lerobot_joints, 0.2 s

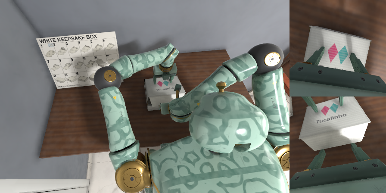R joints 151 -4 -104 122 -113 85 100, 413 48 108, 50 -1 -86, -1 -100 1, 81. L joints 137 14 -113 88 -92 92 38, 571 50 104, 4 1 -100, -1 -100 -1, 79. Torso joints 139. Base. Camera 108 194 764, 50 -4 -87, -13 -99 -2
{"right_j1.pos": 150.7, "right_j2.pos": -3.9, "right_j3.pos": -104.3, "right_j4.pos": 122.4, "right_j5.pos": -113.0, "right_j6.pos": 85.4, "right_j7.pos": 99.9, "right_grip.pos": 74, "left_j1.pos": 136.5, "left_j2.pos": 14.3, "left_j3.pos": -112.9, "left_j4.pos": 87.8, "left_j5.pos": -92.0, "left_j6.pos": 91.6, "left_j7.pos": 37.6, "left_grip.pos": 72, "t1.pos": 138.8, "forward.pos": 0.0, "left.pos": 0.0, "turn_left.pos": 0.0}

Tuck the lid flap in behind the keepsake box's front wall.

{"right_j1.pos": 151.2, "right_j2.pos": -3.4, "right_j3.pos": -105.0, "right_j4.pos": 121.4, "right_j5.pos": -113.4, "right_j6.pos": 85.3, "right_j7.pos": 98.5, "right_grip.pos": 74, "left_j1.pos": 136.3, "left_j2.pos": 14.5, "left_j3.pos": -112.7, "left_j4.pos": 87.3, "left_j5.pos": -91.4, "left_j6.pos": 92.0, "left_j7.pos": 36.9, "left_grip.pos": 72, "t1.pos": 138.8, "forward.pos": 0.0, "left.pos": 0.0, "turn_left.pos": 0.0}
